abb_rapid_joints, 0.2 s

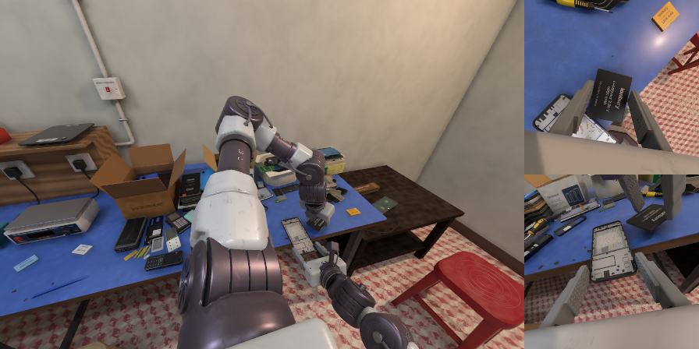R joints 48 -17 -87 75 -20 -16 -130, 329 429 12, 0 92 -39, 100 0 0, 75. L joints -25 108 -1 119 -46 -23 -27, 424 517 37, 38 23 -90, 52 -86 1, 57. Torso joints 607. Camera 78 90 579, 22 80 -55, 96 -27 0
T_ROB_R: MoveAbsJ [48.1,-16.7,-87.5,74.6,-19.7,-16.4,-129.8], vmax, fine, tool0;
T_ROB_R: g_MoveTo 75.2;
T_ROB_L: MoveAbsJ [-25.1,107.8,-1.3,119.4,-46.3,-22.5,-27.5], vmax, fine, tool0;
T_ROB_L: g_MoveTo 56.9;
Set_torso [607.4];

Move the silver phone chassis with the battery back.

T_ROB_R: g_MoveTo 68.0;
T_ROB_L: MoveAbsJ [-28.0,111.1,0.7,122.2,-50.5,-24.5,-12.5], vmax, fine, tool0;
T_ROB_L: g_MoveTo 47.6;
